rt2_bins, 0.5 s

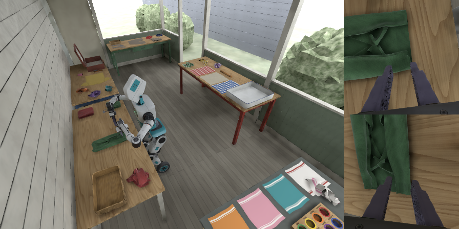R 394 -120 130, 1 37 -93, -21 -91 -36, 37. L 345 80 121, 0 -34 -94, -100 -2 1, 34. Base. Camera 387 1572 1506, -32 -70 -64, -89 45 -5

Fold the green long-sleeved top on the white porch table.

0 115 137 120 131 152 69 182 124 123 121 128 121 125 187 128 128 128
